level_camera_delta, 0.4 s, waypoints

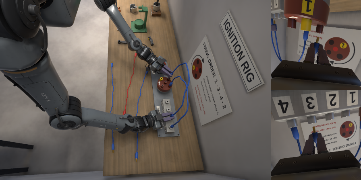R 246 794 223, 94 21 28, -28 0 96, 14. L 260 765 482, 80 21 -56, 58 0 82, 14. Base. Camera 925, 5 90 43, 100 -6 0

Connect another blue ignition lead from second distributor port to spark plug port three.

R498500500500500500486 L499500501500500500486 B500500500
